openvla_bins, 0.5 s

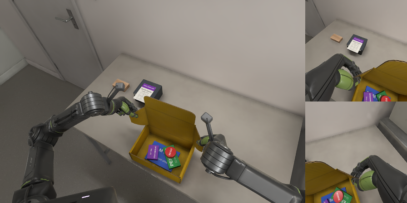R 178 147 717, -39 18 90, 90 -15 42, 0, tips 15 40 124, 24 53 125, 6 55 124, -10 40 59, -21 39 54. L -72 53 815, 66 56 51, 17 54 -82, 0, tips 15 -39 123, 24 -53 125, 7 -55 125, -10 -40 61, -21 -40 55. Base. Camera 874, -9 -59 -80

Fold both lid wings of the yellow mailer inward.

148 98 147 143 160 145 0 128 128 128 128 128 128 128 128 128 127 129 127 128 129 127 157 94 149 145 118 111 1 128 128 128 128 128 128 128 128 128 128 127 125 127 128 126 128 128 128
